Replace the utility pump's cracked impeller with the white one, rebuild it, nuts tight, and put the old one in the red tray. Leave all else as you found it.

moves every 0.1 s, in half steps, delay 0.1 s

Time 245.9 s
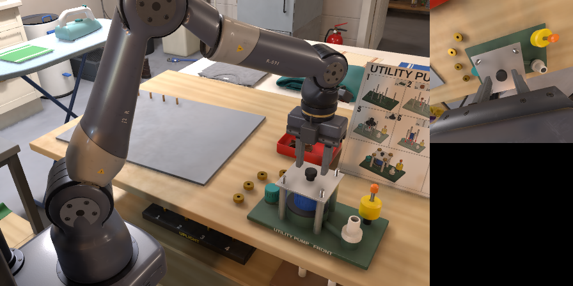C532 R548624426501600500584499445046e475530403

R490480558500484500500
R485496584500478500500
R482510600500474500500
R483526598500474500494
R484540594501474501500
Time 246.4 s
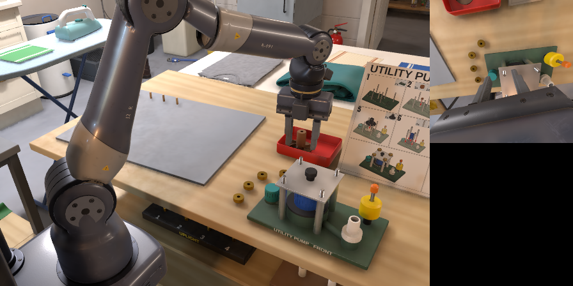C532 R544622446501600499592499462046e474531410

R486558580501476501500
R487578564501474499500
R489590550501474499500
R492588536501476501500
R495576520501482501500
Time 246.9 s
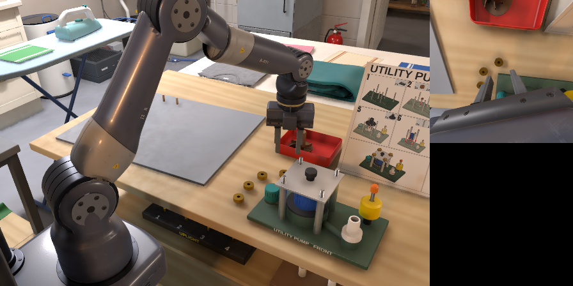C532 R541641464501600499599499485040e480538422

R498554509501490499500
R499528501
R499510499
hold
hold
